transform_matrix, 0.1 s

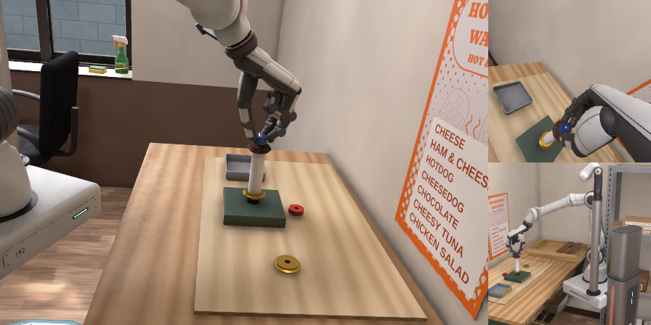R 510 313 1032, -1 0 -100, 70 71 -1, 20, tips 21 45 176, 34 85 178, 9 86 178, -15 60 80, -31 59 72. Camera 742 -517 1321, -28 88 -39, 94 34 9
matrix: -0.714 0.700 -0.015 0.510 0.700 0.714 0.002 0.313 0.012 -0.009 -1.000 1.032; gripper: 0.020; thumb: 0.021 0.045 0.176; index: 0.034 0.085 0.178; middle: 0.009 0.086 0.178; ring: -0.015 0.060 0.080; little: -0.031 0.059 0.072

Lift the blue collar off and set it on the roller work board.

matrix: -0.714 0.700 -0.015 0.510 0.700 0.714 0.001 0.313 0.012 -0.010 -1.000 1.056; gripper: 0.005; thumb: 0.023 0.055 0.174; index: 0.033 0.079 0.176; middle: 0.009 0.082 0.176; little: -0.030 0.059 0.072
